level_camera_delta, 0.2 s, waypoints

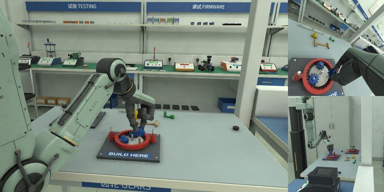R -12 325 692, 4 100 0, 70 -3 71, 3, tips 19 41 149, 21 72 150, 9 54 76, -14 52 67. Base. Camera 415, 0 29 96, 100 -2 0

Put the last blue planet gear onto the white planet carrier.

R500508500500500501498t501508498i501493498m500500500r500499500 B500500500
